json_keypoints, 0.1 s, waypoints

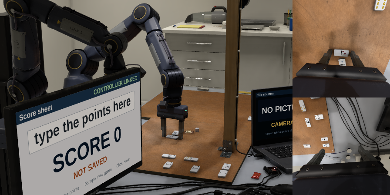R 445 -291 199, 0 0 -100, 0 -100 0, 110. L 500 93 13, 0 0 -100, -99 17 0, 62. Camera 1062 -1604 647, -35 90 -26, 93 36 -2
{"right": {"points": [445.6, -291.2, 319.1, 445.3, -226.1, 199.1, 445.3, -356.1, 199.0]}, "left": {"points": [500.2, 93.3, 133.1, 459.7, 100.0, 13.1, 540.3, 86.4, 13.0]}}

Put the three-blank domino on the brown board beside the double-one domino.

{"right": {"points": [445.4, -291.3, 319.0, 445.3, -226.3, 199.0, 445.3, -356.3, 199.0]}, "left": {"points": [500.3, 93.0, 133.1, 471.5, 97.7, 13.2, 528.5, 88.6, 13.0]}}
